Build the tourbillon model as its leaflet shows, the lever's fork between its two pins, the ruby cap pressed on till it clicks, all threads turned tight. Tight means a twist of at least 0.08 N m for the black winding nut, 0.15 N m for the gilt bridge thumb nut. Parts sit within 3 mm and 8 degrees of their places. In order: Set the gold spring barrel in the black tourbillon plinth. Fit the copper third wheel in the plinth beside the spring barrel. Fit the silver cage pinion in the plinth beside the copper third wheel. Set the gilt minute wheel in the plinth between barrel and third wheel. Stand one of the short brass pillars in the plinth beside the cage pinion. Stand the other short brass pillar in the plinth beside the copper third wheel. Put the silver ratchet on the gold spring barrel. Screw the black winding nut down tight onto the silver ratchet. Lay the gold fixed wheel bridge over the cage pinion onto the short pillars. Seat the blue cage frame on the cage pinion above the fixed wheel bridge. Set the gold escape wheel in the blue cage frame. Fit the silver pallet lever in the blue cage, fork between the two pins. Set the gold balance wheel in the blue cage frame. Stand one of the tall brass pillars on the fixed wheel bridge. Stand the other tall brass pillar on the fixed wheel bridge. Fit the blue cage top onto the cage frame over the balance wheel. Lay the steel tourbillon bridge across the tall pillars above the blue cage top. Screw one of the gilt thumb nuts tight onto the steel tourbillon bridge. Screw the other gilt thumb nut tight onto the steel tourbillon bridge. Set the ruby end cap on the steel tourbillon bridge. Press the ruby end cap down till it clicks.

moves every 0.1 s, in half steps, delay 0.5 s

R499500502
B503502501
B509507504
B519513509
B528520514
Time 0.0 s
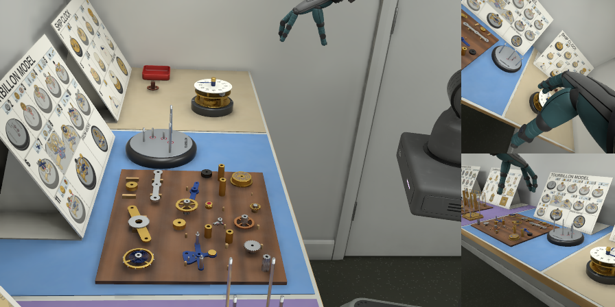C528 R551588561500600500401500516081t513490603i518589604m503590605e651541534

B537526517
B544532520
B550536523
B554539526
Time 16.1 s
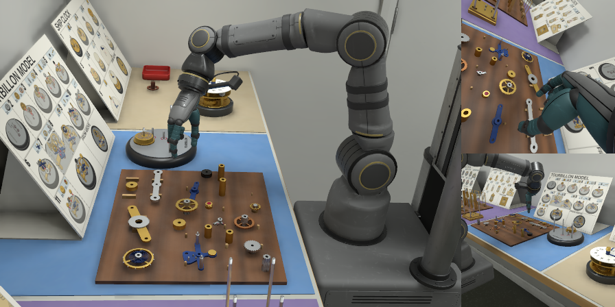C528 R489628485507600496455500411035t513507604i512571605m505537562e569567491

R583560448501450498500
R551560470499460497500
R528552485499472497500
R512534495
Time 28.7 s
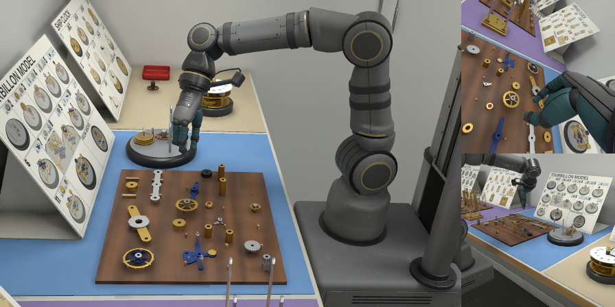C528 R490625480507600497457500410011t513523605i513556605m506536563e569567490

R599508377498464499500
R614522396500466500500
R618538414500466500500
R600556437500468500500
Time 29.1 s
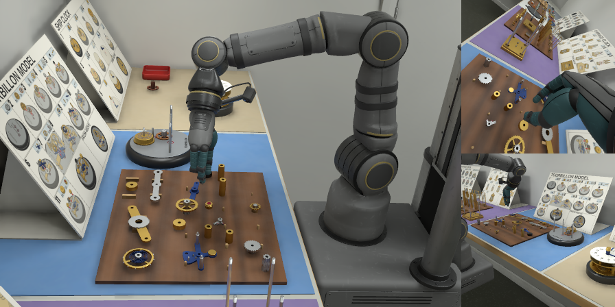C528 R500625453508600499481500402011t513523605i513556605m506536563e575566489

R576566456498472499500
R546564476499478497500
R523552489499486497500
R508534497
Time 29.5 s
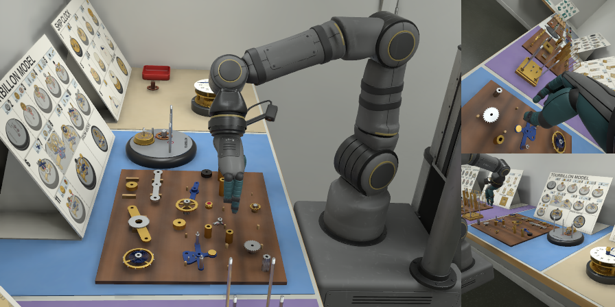C528 R514627437508600500498500400011t513523605i513556605m506536563e578566489

R503518499500496500500
hold
hold
hold
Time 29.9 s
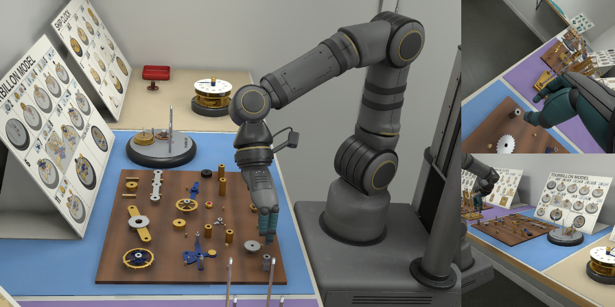C528 R526638430509600501514500401011t513523605i513556605m506536563e581566490

hold
hold
R496498503
hold
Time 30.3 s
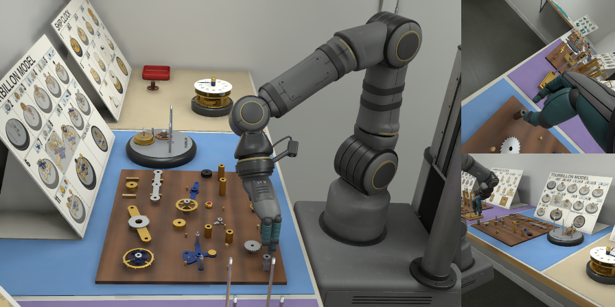C528 R527640429509600502515500401011t513523605i513556605m506536563e580566489

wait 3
R499512502t500499500i500501500
R499524502
R499538502
R499544502
R499538502
R499526502
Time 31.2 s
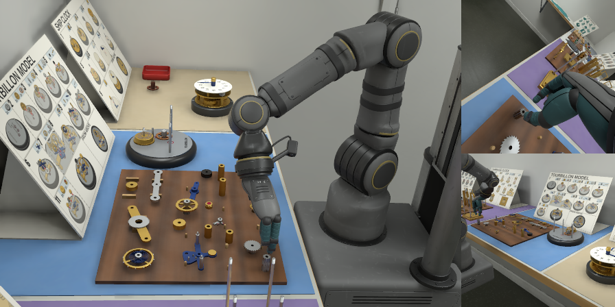C528 R526640430509600502515500401011t513523605i513556605m506536563e580566489

R499514502
hold
hold
hold
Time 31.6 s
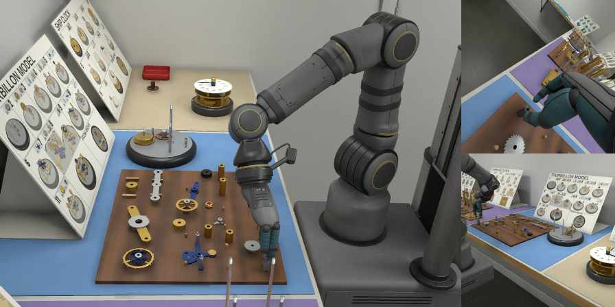C528 R526645430509600502515500401012t512522605i513557605m506536563e577566488

Rt500503500i500498500
Rt500506500i500496500
Ri500496500
Rt500505500i500496500
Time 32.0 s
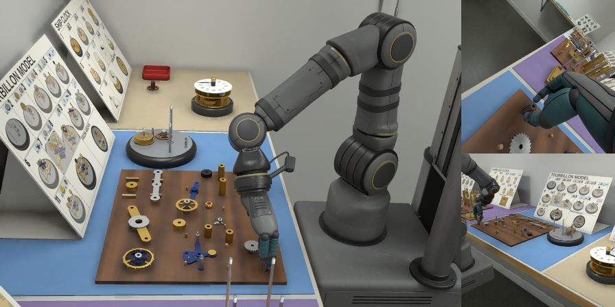C528 R526648430509600502515500401012t512522605i513557605m506536563e577566487

Rt500505500i500496500
Rt500505500i500496500
Rt500505500i501495500
Rt500503499i500497499
Rt501507497i501494497m500500498
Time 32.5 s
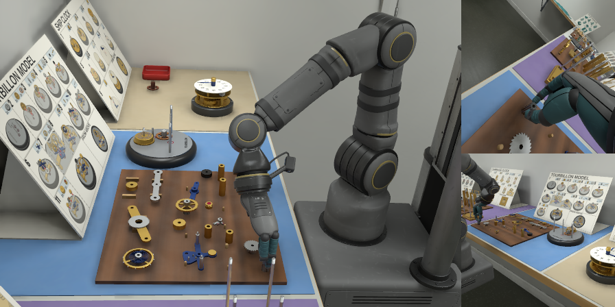C528 R526648430509600502515500401005t513527605i513553605m506536563e577566487

Rm500500497
Rt501508497i501492498
Rm500500497
Rt500506499i501493499m500500497
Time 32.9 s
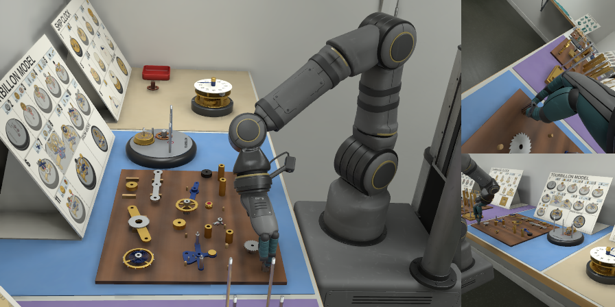C528 R526648430509600502515500401001t513530605i513550606m506536563e577566487

Rt500504499i501495499
Rm500500498
Rt501506499
hold
